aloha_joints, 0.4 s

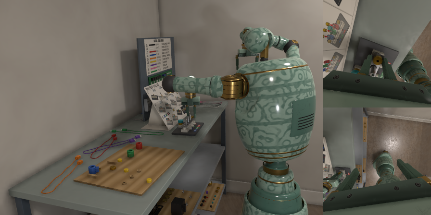R joints 139 50 -95 107 -108 135 -135, 408 -236 332, 0 0 -100, -57 -82 0, 110. L joints 103 34 -100 98 121 -97 48, 510 148 65, 1 -1 -100, -71 -71 0, 31. Torso joints 285. Base. Camera -852 1180 537, 83 -50 -23, -53 -85 -6
[1.796, 0.590, -1.748, 1.705, 2.111, -1.691, 0.839, 0.28, 2.424, 0.873, -1.652, 1.869, -1.884, 2.358, -2.355, 1.00, 0.285, 0.000, 0.000, 0.000]

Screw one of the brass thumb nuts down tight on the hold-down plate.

[1.904, 0.571, -1.895, 1.711, 2.134, -1.552, 1.598, 0.00, 2.422, 0.874, -1.651, 1.869, -1.884, 2.356, -2.354, 1.00, 0.286, 0.000, 0.000, 0.000]
